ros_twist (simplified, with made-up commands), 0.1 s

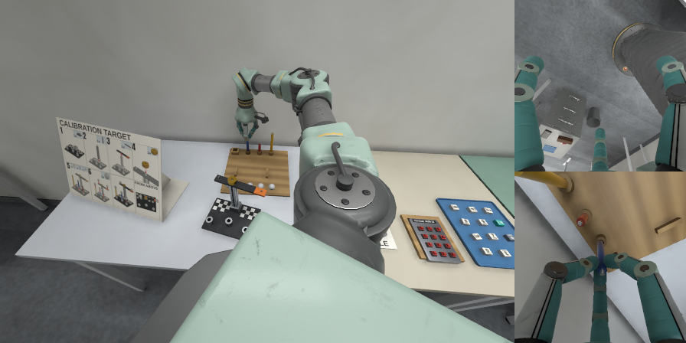R 458 -633 109, 0 0 -100, 54 84 0, 7, tips 0 -10 146, 12 7 146, -9 5 146. L 360 273 430, 0 0 -100, 0 -100 0, 142, tips 0 82 147, 71 -41 147, -71 -41 147. Base. Head -59 48. Camera 66 -69 646, 34 -57 -75, -86 -52 0

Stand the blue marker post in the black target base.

right_twist: {linear: {x: 0.011, y: 0.078, z: 0.119}, angular: {x: 0.00, y: 0.00, z: -0.09}}
right_gripper: {position: 0.000}
right_thumb: {thumb_x: 0.000, thumb_y: 0.000, thumb_z: 0.000}
right_index: {index_x: 0.000, index_y: 0.000, index_z: 0.000}
right_middle: {middle_x: 0.000, middle_y: 0.000, middle_z: 0.000}
left_twist: {linear: {x: 0.000, y: 0.000, z: 0.000}, angular: {x: 0.00, y: 0.00, z: 0.00}}
left_gripper: {position: 0.142}
left_thumb: {thumb_x: 0.000, thumb_y: 0.000, thumb_z: 0.000}
left_index: {index_x: 0.000, index_y: 0.000, index_z: 0.000}
left_middle: {middle_x: 0.000, middle_y: 0.000, middle_z: 0.000}
cmd_vel: {linear: {x: 0.000, y: 0.000}, angular: {z: 0.00}}
head: {pan: 0.00, tilt: 0.00}
